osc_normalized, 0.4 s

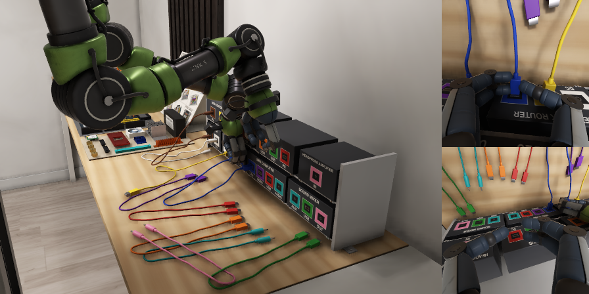R 511 -119 972, 21 24 -95, -5 97 23, 19, tips 0 -18 129, 12 18 131, -12 18 131. L 558 121 831, 5 -8 -100, 7 99 -7, 8, tips 0 13 126, 12 -13 130, -12 -12 131. Base. Camera 58 -876 1305, 39 85 -36, 91 -42 0

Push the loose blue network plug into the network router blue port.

[-0.003, -0.001, 0.002, 0.000, 0.000, 0.000, 0.70, 0.000, 0.000, 0.000, 0.000, 0.000, 0.000, 0.000, 0.000, 0.000, 0.061, -0.001, 0.009, 0.000, 0.000, 0.000, 1.00, 0.000, 0.000, 0.000, 0.000, 0.000, 0.000, 0.000, 0.000, 0.000, -0.002, 0.000, 0.000]
